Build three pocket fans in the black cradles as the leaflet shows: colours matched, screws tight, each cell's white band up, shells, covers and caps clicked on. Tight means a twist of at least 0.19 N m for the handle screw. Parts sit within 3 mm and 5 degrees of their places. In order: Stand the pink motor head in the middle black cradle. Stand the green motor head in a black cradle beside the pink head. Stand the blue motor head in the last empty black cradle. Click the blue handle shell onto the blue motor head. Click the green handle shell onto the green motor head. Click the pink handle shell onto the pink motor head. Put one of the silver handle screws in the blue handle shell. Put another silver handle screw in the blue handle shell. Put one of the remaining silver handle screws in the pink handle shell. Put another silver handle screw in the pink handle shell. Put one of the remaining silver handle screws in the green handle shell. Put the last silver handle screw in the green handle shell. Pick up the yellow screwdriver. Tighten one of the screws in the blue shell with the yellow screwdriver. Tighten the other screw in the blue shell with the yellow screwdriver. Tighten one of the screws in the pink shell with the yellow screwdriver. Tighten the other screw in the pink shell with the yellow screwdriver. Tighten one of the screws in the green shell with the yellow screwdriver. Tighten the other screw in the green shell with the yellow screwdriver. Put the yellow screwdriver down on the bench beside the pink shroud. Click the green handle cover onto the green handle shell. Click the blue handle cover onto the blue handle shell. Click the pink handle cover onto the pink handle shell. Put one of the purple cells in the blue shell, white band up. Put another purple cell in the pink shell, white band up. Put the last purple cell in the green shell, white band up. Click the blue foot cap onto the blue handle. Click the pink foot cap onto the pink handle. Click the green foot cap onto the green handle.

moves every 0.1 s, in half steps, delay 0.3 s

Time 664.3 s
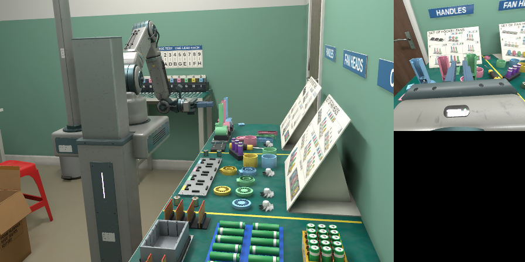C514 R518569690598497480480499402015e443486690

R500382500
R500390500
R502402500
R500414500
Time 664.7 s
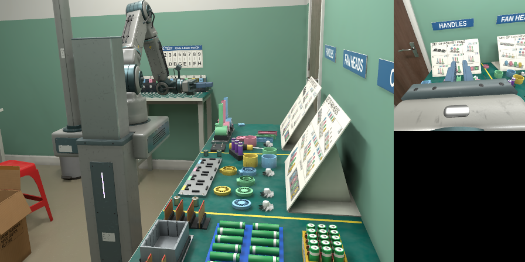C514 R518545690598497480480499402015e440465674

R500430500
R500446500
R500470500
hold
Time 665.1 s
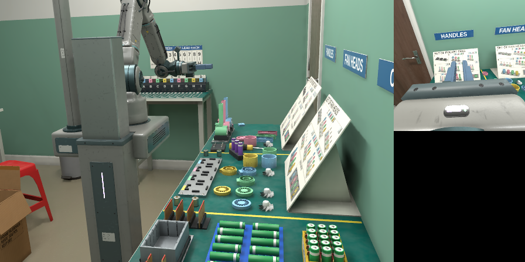C514 R518527690598497480480499402015e438454660

hold
hold
hold
hold
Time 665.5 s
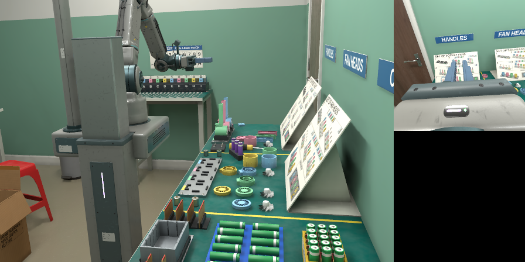C514 R518523690598497480480499402015e438452657

R504504499
R512512496505498503500
R523526493509498509500
R535540489516498514500e528502498
R542556484521500519500e536502499
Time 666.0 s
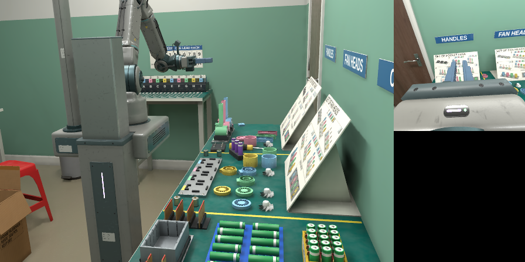C514 R519524689598498481481499402015e438452658

R549570477526502525500e540504498
R550582471530502528500e544504496
R552594464537504533500e551504493
R546604457542508537500e557504488
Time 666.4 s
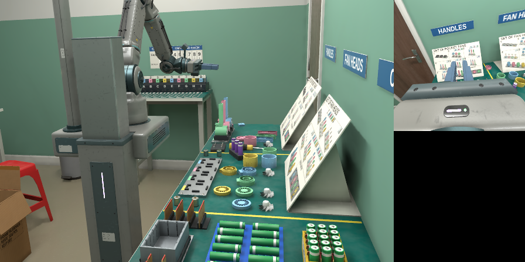C514 R527535686597513481480511403015e445453658

R539610450546514540500e560506483
R529614445549520544500e561506477
R518614441551524547500e565506473
R503612439551528549500e566506466
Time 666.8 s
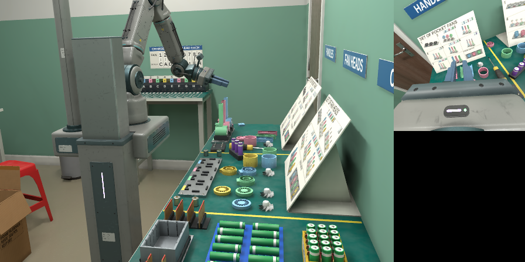C514 R537557677589542483468532411015e456454656

R488604441551534549500e565506460
R474594445551540549500
R464582448549542550500
R457570454547542548500
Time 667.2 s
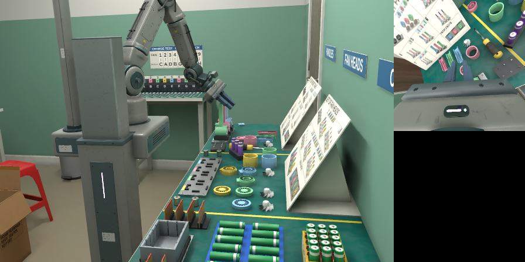C514 R538580665566574488438545435015e470456650

R454558460543542546500
R451544469539542545500
R450532475534538542500e531506463
R453522482529534536500e526506466
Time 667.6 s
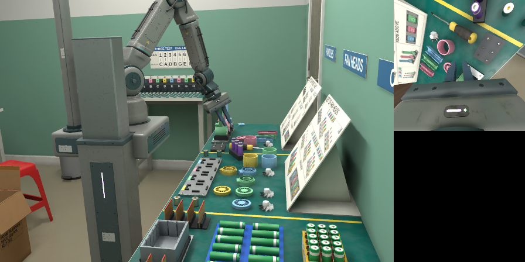C514 R530595655535594501410534474015e482458640

R462514485523530531500e524506468
R468508488518524528500e520504471
R475504493513518520500
R483502496510512513500
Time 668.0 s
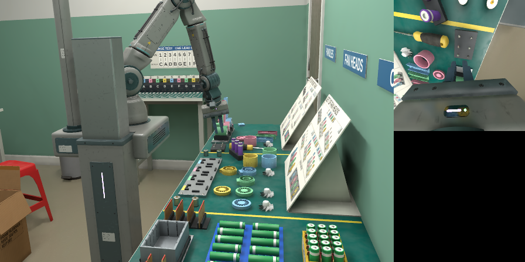C514 R520600651511598516401511504015e488459632

hold
R498500498
hold
hold
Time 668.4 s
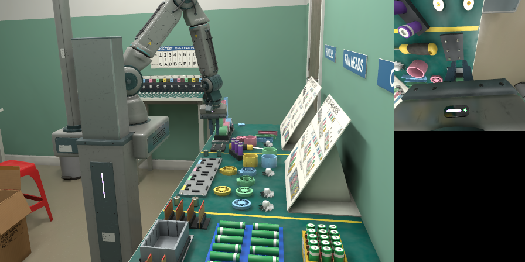C514 R517601650503597522401500514015e490459628

hold
R501518504500500502500
R501534508
R501528508
R502510502
R498500500
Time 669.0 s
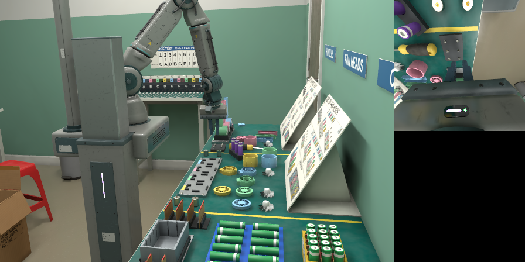C514 R516603650502597522401499514015e494462628

hold
R500502500
R502512502500502498500
R503524504
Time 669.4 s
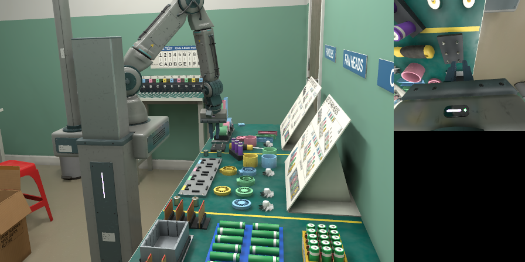C514 R517605651502597522401499513015e496463627

R505530503
R503526506
R501518506
R501512504e519518475
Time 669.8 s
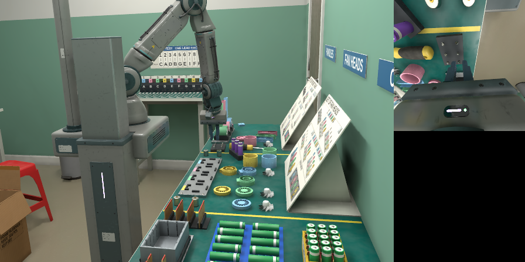C514 R517609652503597522401500514015e502467620

R500508502
hold
hold
hold
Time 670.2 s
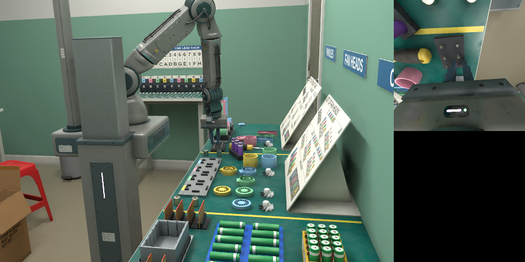C514 R517613652503597522401500514015e506472614

R502498500500500500485
hold
hold
hold
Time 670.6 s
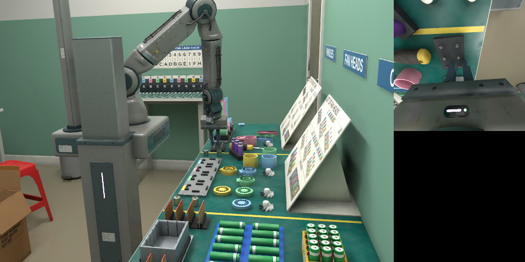C514 R517613653503597522401500514014e506472614

R498490500
R498472500500496500500
R500450500497486496500
R500434502497470492500
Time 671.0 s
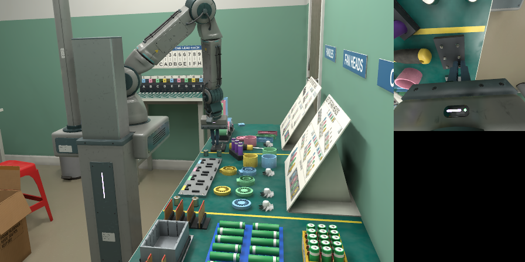C514 R517612652503597522401500514006e505471616

R498424498494458489500
R499420496494448487500
R500420498494442485500
R500426500492438485500
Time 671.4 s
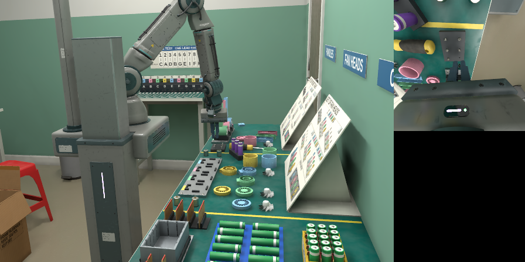C514 R517601653503598522400503499006e488458630

R500430500492438485500
R502432500492438487500
R502436502492438487500
R503438506490438487500
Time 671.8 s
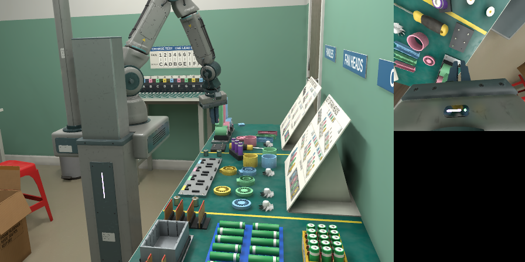C514 R517585652505598519410513458006e472449631

R502442514490438487500
R501446520490438487500
R502454528492438487500
R501460536490438489500
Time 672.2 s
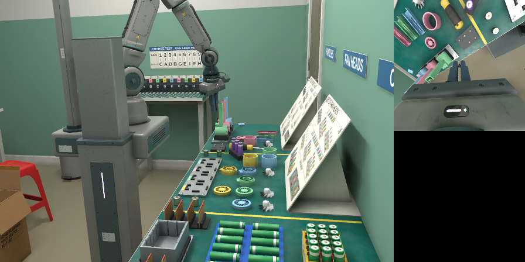C514 R518572653507599516439517422006e461444626

R502466542490438489500
R502472546490438489500
R503480548490440489500
R503488550491438491500
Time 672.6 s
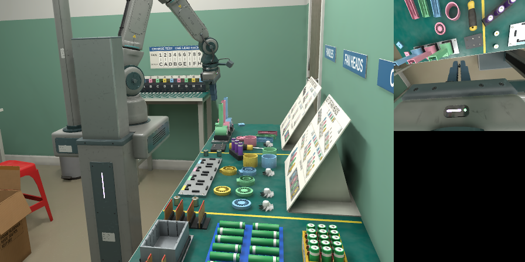C514 R518562659509599513481514403006e456442625

R503494552489438491500
R503496552489438491500
R501498552490438489500
R501500552491438491500
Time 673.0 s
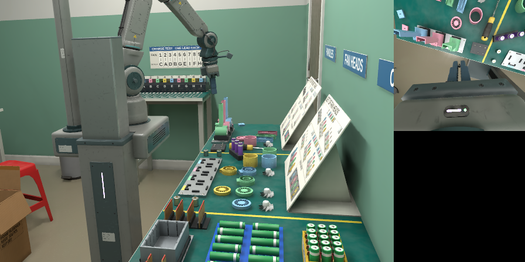C514 R519558669510599510527507404006e457443628

R503500552489438491500
R503500552487438492500
R501500552487438492500
R501500552487438494500
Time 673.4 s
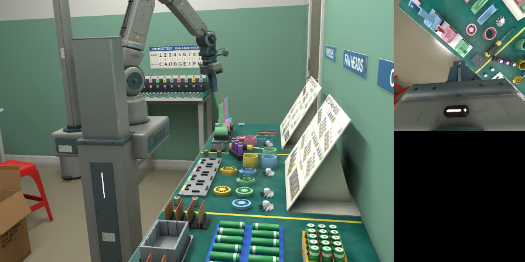C514 R519558680513599508566497425006e459445633

R503500552487438494500
R504500554487438496500
R502500554487438496500
R504500554487440494500
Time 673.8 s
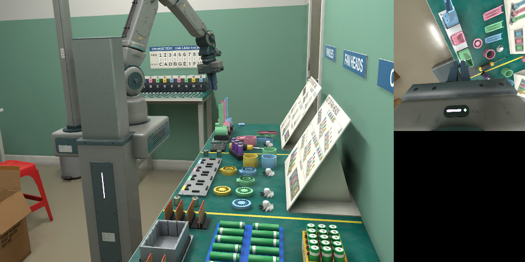C514 R520558691515599505592488463006e463448638

R502502556487438494500
R502502556485438496500
R504506558485438496500
R504510560486438498500e533530532
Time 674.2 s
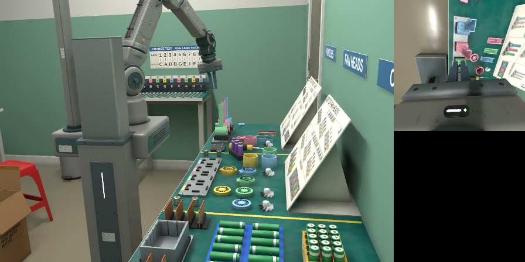C514 R521558703517599502598483508006e467452644

R502518558486438498500
R504528556486440498500
R501544550486440498500
R501558538484438498500
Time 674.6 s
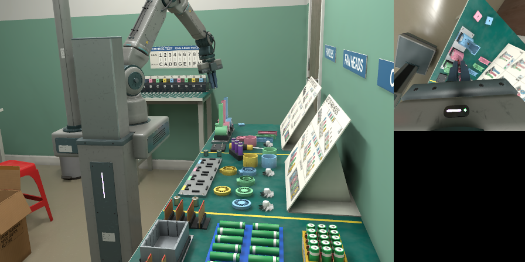C514 R521560715518598499584485552006e473458651

R501570522486440498500
R501576508486444498500
R504576499488452500500
R510572497490460499500
